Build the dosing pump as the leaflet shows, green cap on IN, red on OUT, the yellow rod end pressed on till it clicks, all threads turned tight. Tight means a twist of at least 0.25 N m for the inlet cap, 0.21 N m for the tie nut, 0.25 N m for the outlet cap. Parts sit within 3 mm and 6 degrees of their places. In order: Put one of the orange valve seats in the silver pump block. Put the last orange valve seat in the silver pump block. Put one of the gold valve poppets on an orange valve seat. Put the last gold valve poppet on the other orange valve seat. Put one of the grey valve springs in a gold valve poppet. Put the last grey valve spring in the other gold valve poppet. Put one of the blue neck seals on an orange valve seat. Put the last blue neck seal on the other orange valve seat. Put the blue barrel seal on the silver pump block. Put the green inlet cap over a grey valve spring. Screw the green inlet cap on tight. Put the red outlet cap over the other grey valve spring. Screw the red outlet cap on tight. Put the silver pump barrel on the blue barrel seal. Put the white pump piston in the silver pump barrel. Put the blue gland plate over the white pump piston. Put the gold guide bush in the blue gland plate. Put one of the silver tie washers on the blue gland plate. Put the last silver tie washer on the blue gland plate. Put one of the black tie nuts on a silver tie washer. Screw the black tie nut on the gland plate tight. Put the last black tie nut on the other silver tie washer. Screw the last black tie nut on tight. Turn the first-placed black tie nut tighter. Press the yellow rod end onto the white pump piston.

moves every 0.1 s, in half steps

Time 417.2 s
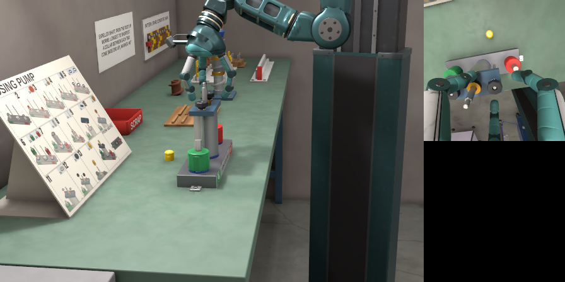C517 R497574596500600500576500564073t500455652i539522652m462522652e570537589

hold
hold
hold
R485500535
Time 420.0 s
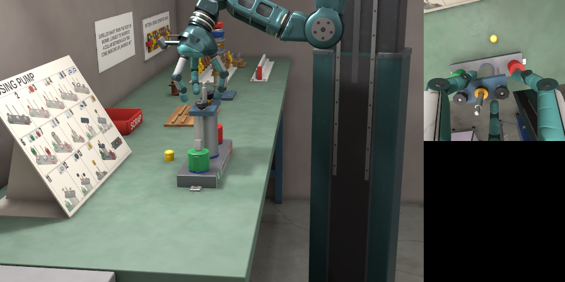C517 R494574595500600501576499565073t500455652i539522652m462522652e568537589

R487500568
R458500527
R453500473
R470496441
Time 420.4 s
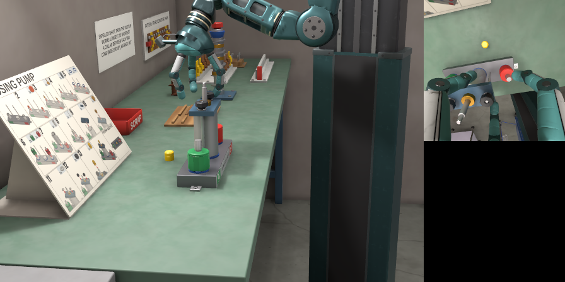C517 R489575601501600500576499565079t500455652i539522652m453527653e562536592

R491492434
R529498470m512493499
R559506516m506497500
R532504555m501499500
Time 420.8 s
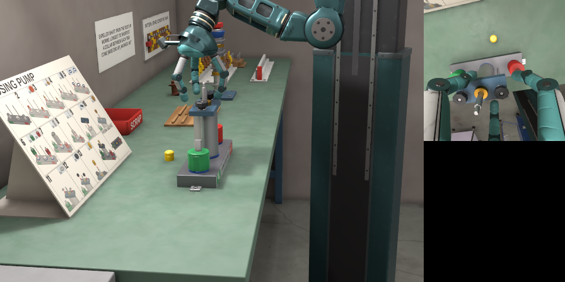C517 R494574595500600501576499565073t500455652i539523652m462522652e568537589

R487500568
R459500529m499501500
R453502473
R469498439
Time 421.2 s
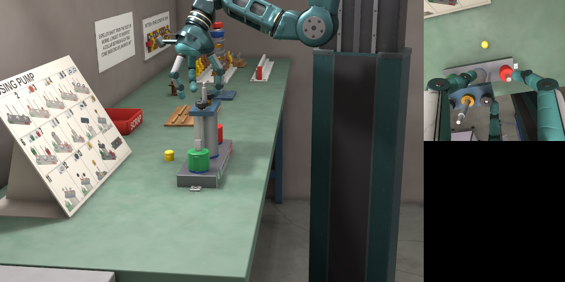C517 R489575601501600500576499565079t500455652i539523652m454527653e562536592

R490492432
R529496470m512493499
R560506518m506497500
R532506555m501499500
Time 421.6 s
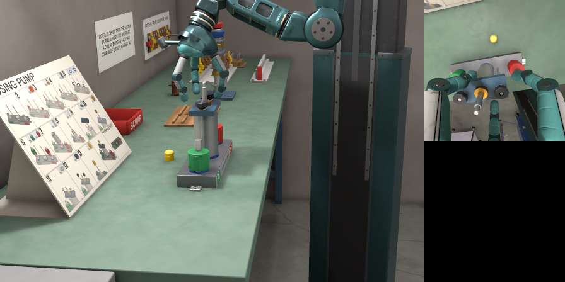C517 R494574595500600501576499565073t500455652i539522652m462522652e568537589

R487500568
R459500529
R453500473
R471496438
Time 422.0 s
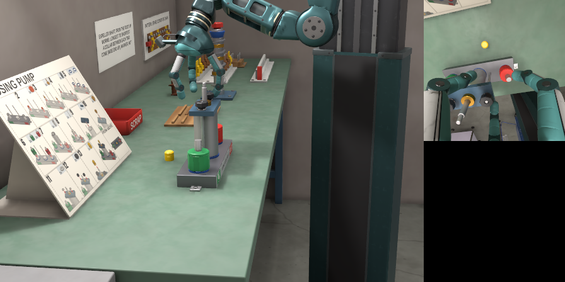C517 R489575601501600500576499565079t500455652i539523652m454527653e562536592

R490492432
R528498469m512493499
R561506512m505497500
R550504521m501499500
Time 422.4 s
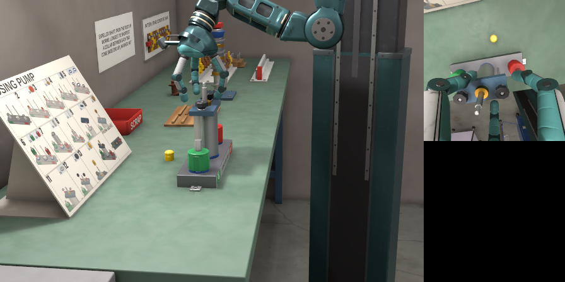C517 R494574594500600501576499565073t500455652i539523652m462522652e568537589

R520500512
hold
hold
hold
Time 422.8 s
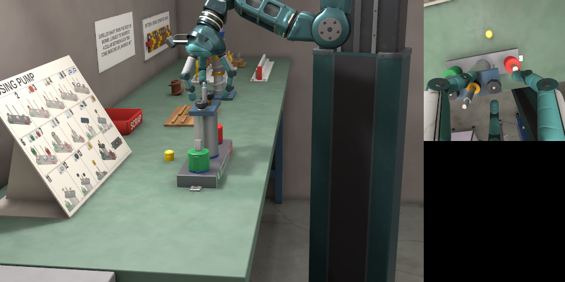C517 R496574596500600500576500564073t500455652i539523652m462522652e570537589

hold
R485500535
R467500561
R456500528
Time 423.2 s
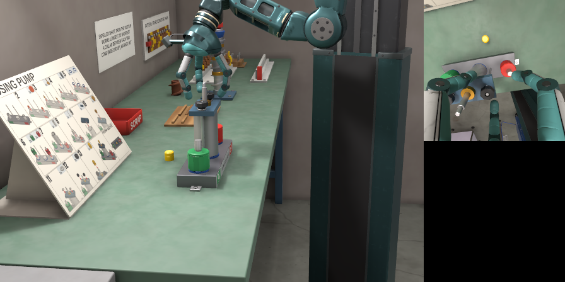C517 R493574602500600500577500564073t500455652i539523652m462522652e565537591

R454500475
R473496442
R490490432
R527496467m512493499
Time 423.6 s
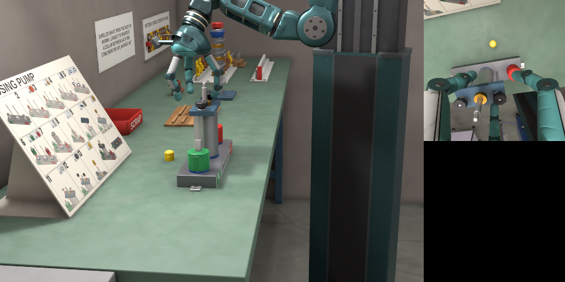C517 R488574594500600501576500565076t500455652i539523652m457525653e562536591

R559506516m505497500
R533506557m501499500
R488500570
R459500529m499501500
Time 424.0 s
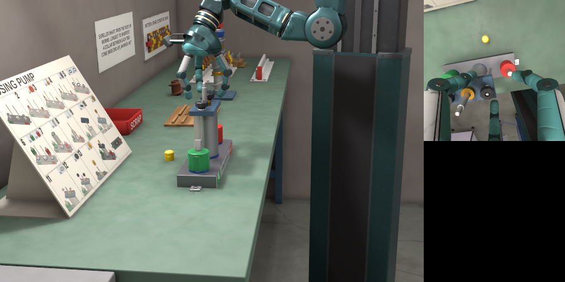C517 R493574603500600500576500564073t500455652i539523652m462522652e565537591

R453500473
R471496438
R491492430m507496500
R527496467m513493499
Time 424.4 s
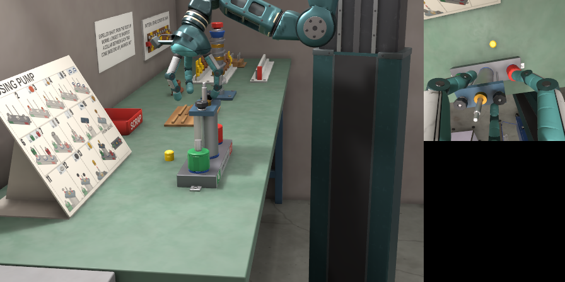C517 R488574594500600501576499565077t500455652i539523652m457525653e562536591

R559506516m505497500
R532506555m501499500
R487500568
R459500529
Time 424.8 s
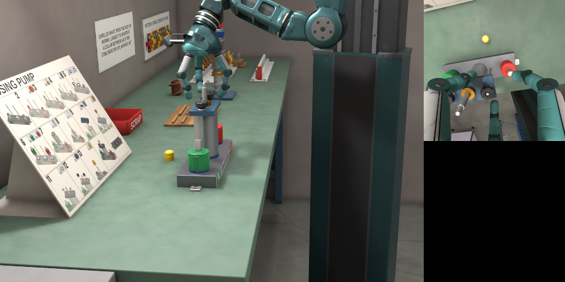C517 R493574602500600500576500564073t500455652i539523652m462522652e565537591

R453500476
R469496439
R490492428
R527496462m513493499
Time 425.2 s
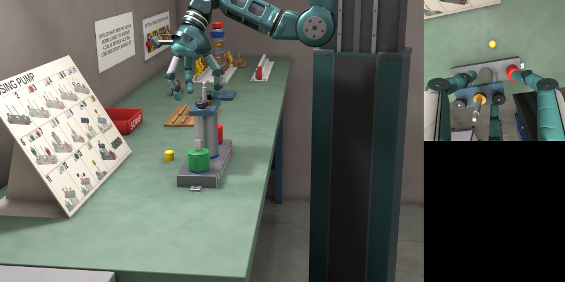C517 R488574595500600500576500565077t500455652i539523652m456525653e562536591

R557506512
R532506555m501499500
R488500570
R460500531
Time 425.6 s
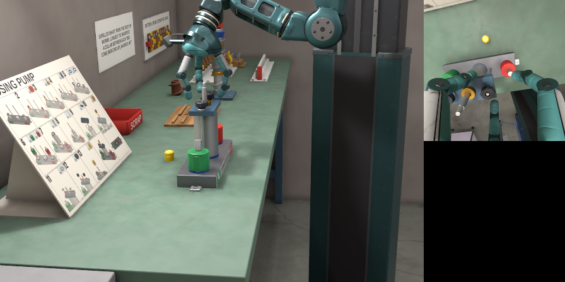C517 R493574602500600500576500564073t500455652i539523652m462522652e565537591

R454500475
R471496438
R490492423
R522498454m511494499
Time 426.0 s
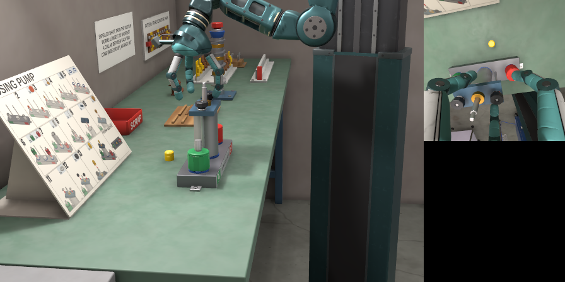C517 R488574595500600500575500566078t500455652i539523652m456526653e562536591

R557506501
R549504519m502499500
R520500516
R504500507m499501500
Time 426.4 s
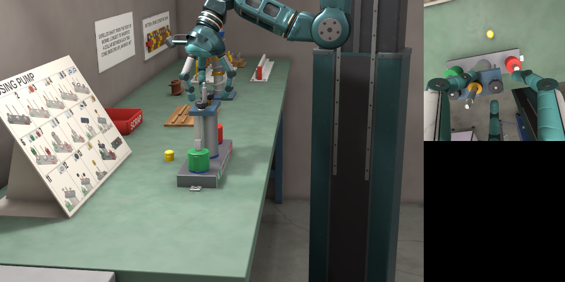C517 R496574596500600500576500564073t500455652i539523652m462522652e570537589

hold
hold
hold
hold
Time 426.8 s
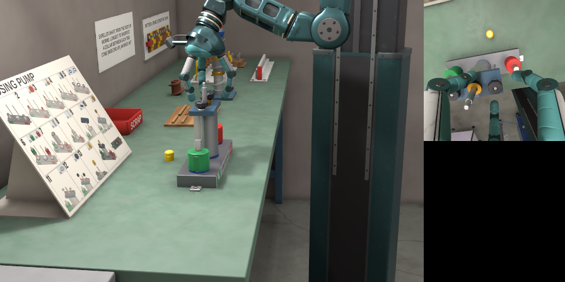C517 R496575595500600501576500564074t500455652i539523652m461523652e570537589

R500500500
hold
hold
R481500533
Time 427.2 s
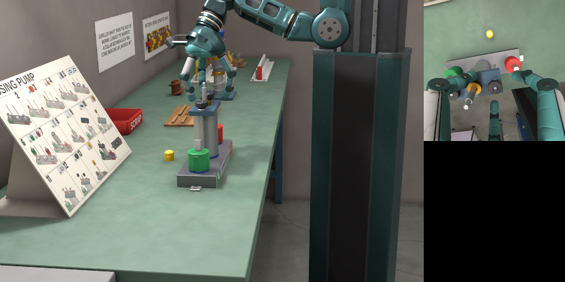C517 R496575596500600500576500564074t500455652i539523652m461523652e570537589

R466500559
R456500528
R458500477
R474496444
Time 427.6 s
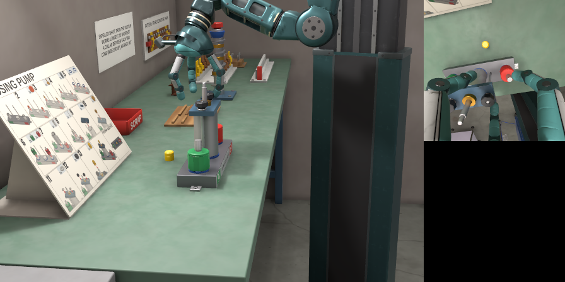C517 R489575601501600501576498565079t500455652i539523652m453527652e562536592

R490490428m508495500
R526498463m512493500
R558508507m506497500
R550506521m501499500
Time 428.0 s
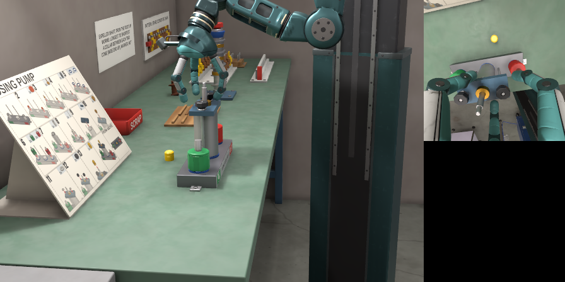C517 R493575594500600501576499565073t500455652i539523652m462522652e568537589

hold
R505498504
hold
Rt500503500i498499500m502499500
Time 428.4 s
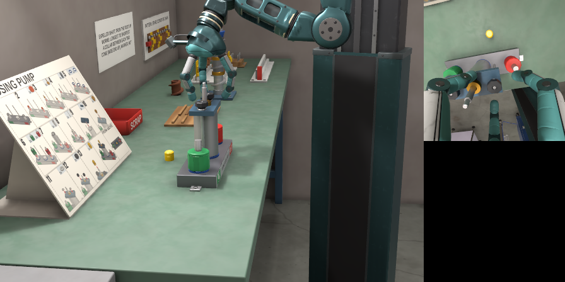C517 R496575596500600500576500564073t500455652i539523652m461522652e570537589

R501504497500490500500t500508500i493496500m507496500
R506504499500482500500t500512500i490494500m510494500
R505502502500486500500t500512500i490494500m510494500
Rt500511500i490494500m510494500
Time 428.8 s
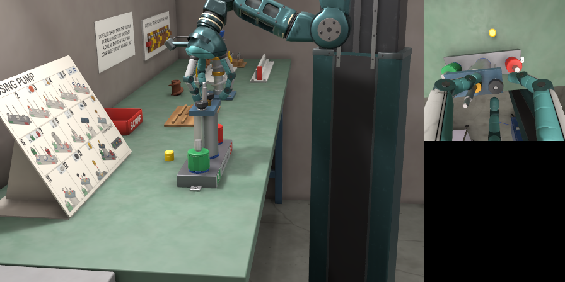C517 R497575595500600501571500571052t500466652i530518652m470517653e570537589

Rt500503499i496498499m504498499
Rt500506498i492495497m509495497
Rt500502500i497498500m502499500
Rt500503500i497498500m503498500
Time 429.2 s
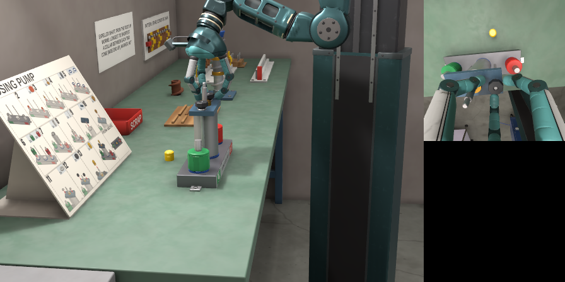C517 R497575595500600500570500571035t500473651i523513651m478513651e570537589

R504500503t500499501i502501501m499501501
R503500505t500501500i498499500m502499500
Rt500505498i493496497m507496497
R500500500t500501500i499500500m501500500
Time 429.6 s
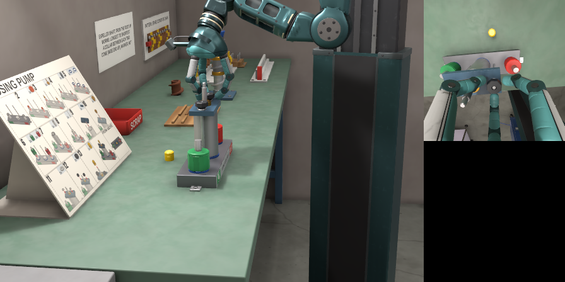C517 R497575596500600500570500571032t500475652i521512651m480512651e570537589

Rt500498501i502501501m497502501
Ri504503502
Rt500503501i498499501m502499501
Rm503498501
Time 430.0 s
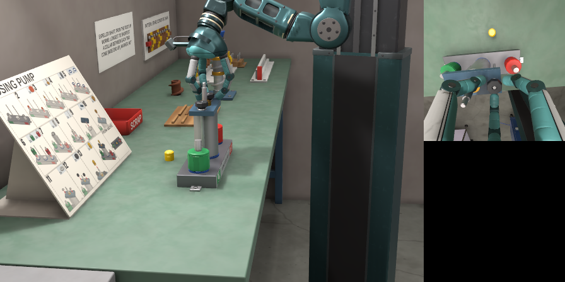C517 R497575596500600500570500571035t500474653i522513652m478513652e570537589

Rt500505500m504498500
Rt500505500i496498500m504498500
Rt500501500i496498500m505497500
Ri501500500
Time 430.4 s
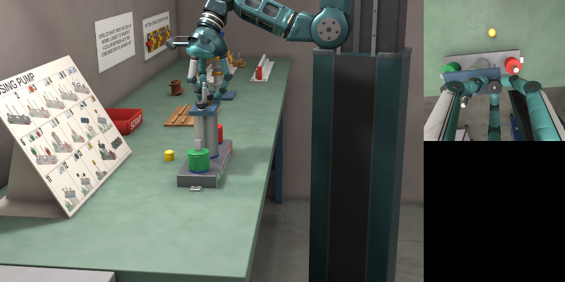C517 R497575596500600500570500571026t500478653i519511653m482510653e570537589

Rt500505498i495497498m504498498
R500500500t500514494i486492492m513492492
Rt500518492i480488489m518489489
hold
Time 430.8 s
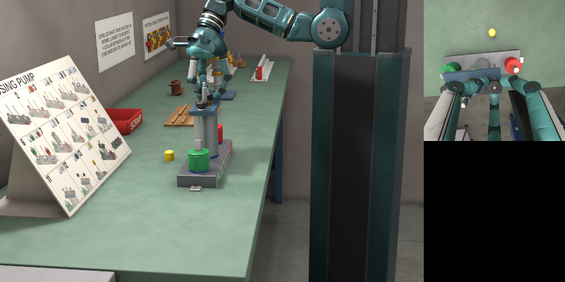C517 R497575596500600500570500571023t500480652i518510652m484510652e570537589

R500498500500510500500
R500498500500528500500i482489490
R502498499500540500500
R502498499500546500500t500517491i480488488m521488487
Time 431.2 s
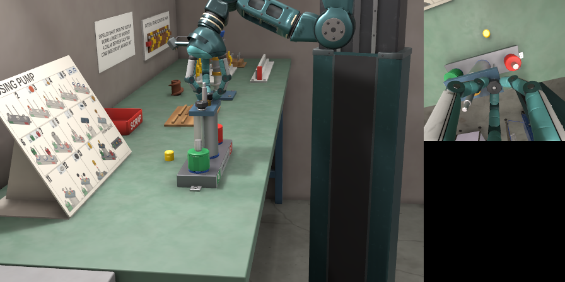C517 R497575596500600500584499555023t500480652i518510652m484509652e572537588

R502498499500548500500t500519490i477486486m523487485
R500498500501548502500t500522488i475485484m525486483
R497498499501548502500i476486485m523486484
R497498499500548500500i477486485
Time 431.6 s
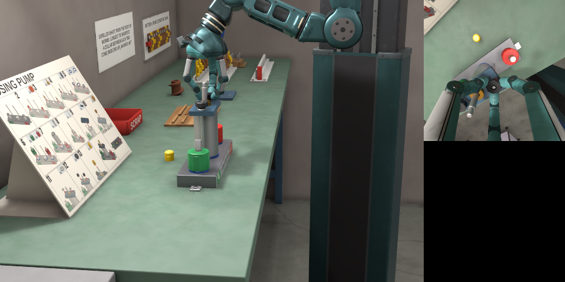C517 R497575596500600500597500522022t500479652i517510651m485509651e576537587

R497498499500540500500i477486485
hold
hold
hold
Rt500513495i487491493m513492493
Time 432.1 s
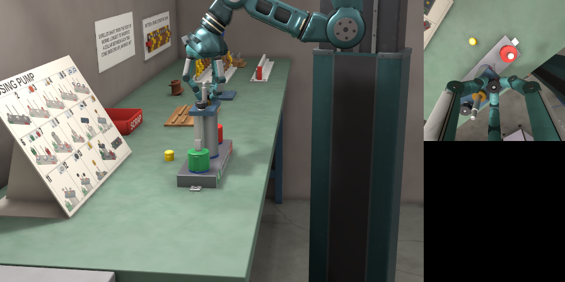C517 R497575596500600500599500510022t500479652i517510651m485509651e577537587

Rt500501500i499499500m501499500
Rt500499500i501500500m499500500
R496498502500502500500t500499500i501501500m499501500
R498500501t500498499i501501499m499501499
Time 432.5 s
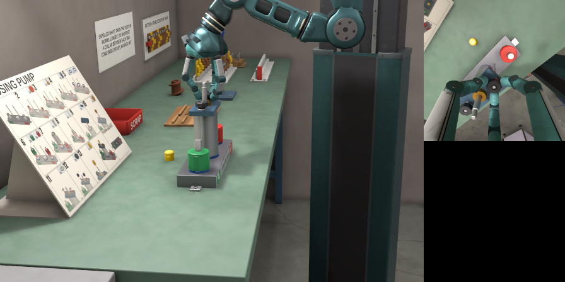C517 R497575596500600500600500509027t500477653i519511652m482511653e577537587

Rt500498499i502501499m499501499
Rt500496500i504502500m496502500
Rt500497500m495503500
hold
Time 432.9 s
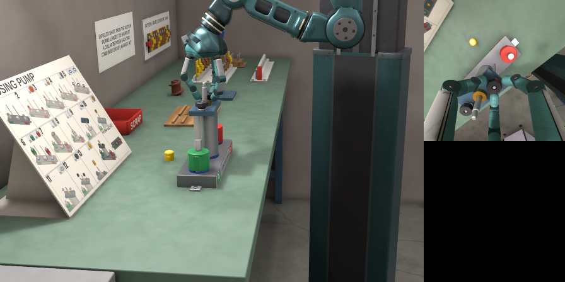C517 R497575596500600500600500509035t500474652i522513652m478513652e577537587

Rm498501500
R500494500
R500480500500496500500
R499468498500484500500
